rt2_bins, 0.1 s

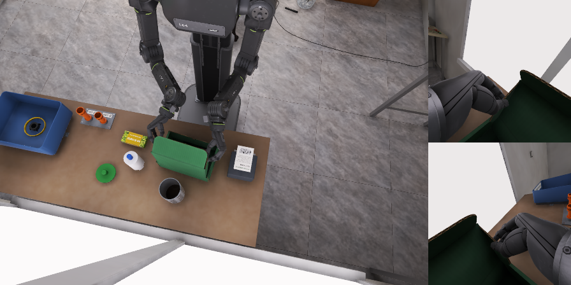R 532 -97 962, 83 30 -47, 33 -94 0, 0, tips 15 32 104, 18 45 105, 3 43 104, -10 48 101, -23 41 92. L 555 123 963, 75 -46 -47, -52 -85 -1, 0, tips 15 -32 104, 15 -45 105, 3 -43 104, -10 -44 101, -23 -42 92. Base. Camera 815 193 1935, -32 -6 -94, -20 98 1

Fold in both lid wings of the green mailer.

0 120 129 122 128 128 128 255 128 128 128 128 128 128 128 128 128 128 128 128 128 128 128 120 129 122 128 128 128 254 127 128 128 128 127 128 128 128 128 128 128 128 128 128 128 128 128 128
